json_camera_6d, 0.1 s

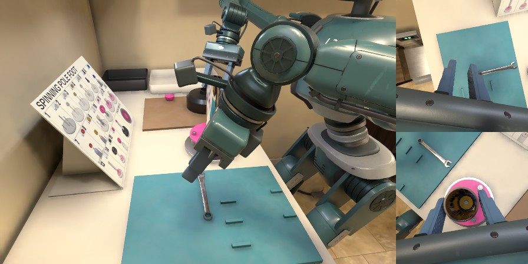R 49 -139 722, -28 96 7, -85 -28 44, 53. L -6 55 377, -48 67 57, 30 -48 82, 21. Base. Camera 477, 0 -86 -52
{"right": {"position": [0.049, -0.139, 0.722], "rotation": [-0.443, -0.061, -0.894, -0.853, -0.279, 0.442], "gripper": 0.053}, "left": {"position": [-0.006, 0.055, 0.377], "rotation": [-0.824, -0.565, -0.031, 0.299, -0.481, 0.824], "gripper": 0.021}, "base": [0.000, 0.000, 0.000]}

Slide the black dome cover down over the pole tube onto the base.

{"right": {"position": [0.050, -0.143, 0.722], "rotation": [-0.444, -0.060, -0.894, -0.852, -0.279, 0.442], "gripper": 0.060}, "left": {"position": [-0.006, 0.055, 0.377], "rotation": [-0.824, -0.565, -0.031, 0.299, -0.481, 0.824], "gripper": 0.021}, "base": [0.000, 0.000, 0.000]}
